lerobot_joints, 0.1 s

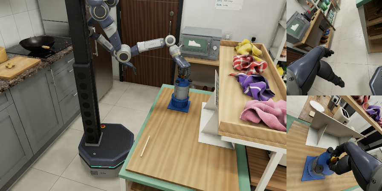R joints -19 30 17 74 -34 -75 44, 593 -213 1045, 1 0 -100, 76 -65 0, 21, tips 16 28 124, 24 64 125, 6 65 126, -9 40 60, -21 40 54. L joints 2 -39 12 80 35 -5 -26, 191 289 797, 0 0 -100, -96 -29 0, 96, tips 15 12 123, 21 -106 124, 4 -106 125, -13 -107 122, -28 -104 102. Torso joints 815. Base. Camera 370 -1439 1655, -2 85 -53, 100 4 2
{"right_j1.pos": -19.1, "right_j2.pos": 30.4, "right_j3.pos": 17.0, "right_j4.pos": 73.7, "right_j5.pos": -33.7, "right_j6.pos": -75.1, "right_j7.pos": 43.6, "right_grip.pos": 22, "right_thumb_x.pos": 16.2, "right_thumb_y.pos": 28.3, "right_thumb_z.pos": 124.4, "right_index_x.pos": 24.1, "right_index_y.pos": 63.8, "right_index_z.pos": 125.0, "right_middle_x.pos": 5.7, "right_middle_y.pos": 64.5, "right_middle_z.pos": 125.8, "right_ring_x.pos": -9.4, "right_ring_y.pos": 40.4, "right_ring_z.pos": 60.1, "right_little_x.pos": -20.7, "right_little_y.pos": 40.1, "right_little_z.pos": 54.4, "left_j1.pos": 1.8, "left_j2.pos": -39.3, "left_j3.pos": 12.4, "left_j4.pos": 79.7, "left_j5.pos": 35.1, "left_j6.pos": -5.1, "left_j7.pos": -25.8, "left_grip.pos": 100, "left_thumb_x.pos": 15.0, "left_thumb_y.pos": 12.0, "left_thumb_z.pos": 123.1, "left_index_x.pos": 21.1, "left_index_y.pos": -105.7, "left_index_z.pos": 124.2, "left_middle_x.pos": 4.0, "left_middle_y.pos": -106.2, "left_middle_z.pos": 125.3, "left_ring_x.pos": -12.6, "left_ring_y.pos": -106.9, "left_ring_z.pos": 121.5, "left_little_x.pos": -28.2, "left_little_y.pos": -104.4, "left_little_z.pos": 102.2, "t1.pos": 814.5, "forward.pos": 0.0, "left.pos": 0.0, "turn_left.pos": 0.0}

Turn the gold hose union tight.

{"right_j1.pos": -21.8, "right_j2.pos": 38.5, "right_j3.pos": 18.4, "right_j4.pos": 62.0, "right_j5.pos": -46.2, "right_j6.pos": -85.6, "right_j7.pos": 69.4, "right_grip.pos": 7, "right_thumb_x.pos": 17.6, "right_thumb_y.pos": 46.1, "right_thumb_z.pos": 119.5, "right_index_x.pos": 23.1, "right_index_y.pos": 57.6, "right_index_z.pos": 123.4, "right_middle_x.pos": 5.5, "right_middle_y.pos": 53.9, "right_middle_z.pos": 121.8, "right_ring_x.pos": -10.5, "right_ring_y.pos": 40.4, "right_ring_z.pos": 57.9, "right_little_x.pos": -20.6, "right_little_y.pos": 40.0, "right_little_z.pos": 52.9, "left_j1.pos": 1.8, "left_j2.pos": -39.4, "left_j3.pos": 12.4, "left_j4.pos": 79.7, "left_j5.pos": 35.2, "left_j6.pos": -5.1, "left_j7.pos": -25.8, "left_grip.pos": 100, "left_thumb_x.pos": 15.0, "left_thumb_y.pos": 12.0, "left_thumb_z.pos": 123.1, "left_index_x.pos": 21.1, "left_index_y.pos": -105.7, "left_index_z.pos": 124.2, "left_middle_x.pos": 4.0, "left_middle_y.pos": -106.2, "left_middle_z.pos": 125.3, "left_ring_x.pos": -12.6, "left_ring_y.pos": -106.9, "left_ring_z.pos": 121.5, "left_little_x.pos": -28.2, "left_little_y.pos": -104.4, "left_little_z.pos": 102.2, "t1.pos": 814.6, "forward.pos": 0.0, "left.pos": 0.1, "turn_left.pos": 0.0}
